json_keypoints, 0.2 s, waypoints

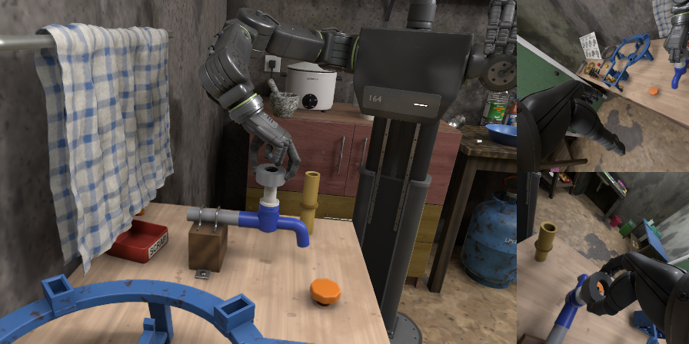R 575 -143 1059, 0 -1 -100, -32 95 0, 49, tips 12 8 105, 20 69 105, 4 70 105, -8 36 47, -18 35 43. L 411 167 1307, 0 0 -100, -100 0 0, 81, tips 13 10 103, 18 -89 104, 3 -89 105, -11 -90 102, -24 -88 86. Base. Camera 1178 146 1315, -82 -43 -36, -49 87 6
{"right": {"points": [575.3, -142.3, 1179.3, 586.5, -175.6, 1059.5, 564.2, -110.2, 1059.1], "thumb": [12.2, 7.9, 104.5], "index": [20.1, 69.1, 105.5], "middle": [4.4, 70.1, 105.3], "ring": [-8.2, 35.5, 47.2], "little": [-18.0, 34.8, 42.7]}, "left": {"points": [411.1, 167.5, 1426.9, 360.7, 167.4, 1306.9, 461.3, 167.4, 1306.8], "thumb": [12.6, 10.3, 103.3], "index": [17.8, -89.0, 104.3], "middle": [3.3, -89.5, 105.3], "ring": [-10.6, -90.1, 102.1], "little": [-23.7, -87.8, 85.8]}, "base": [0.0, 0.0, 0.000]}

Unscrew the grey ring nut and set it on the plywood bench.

{"right": {"points": [528.6, -180.3, 1209.3, 513.3, -204.3, 1089.5, 542.4, -157.5, 1089.1], "thumb": [14.1, 39.2, 97.6], "index": [18.7, 54.9, 103.5], "middle": [5.1, 53.1, 101.2], "ring": [-8.2, 35.7, 46.9], "little": [-17.6, 33.9, 43.4]}, "left": {"points": [411.0, 167.5, 1426.9, 360.7, 167.3, 1306.9, 461.3, 167.4, 1306.9]}, "base": [0.1, -0.1, 0.000]}
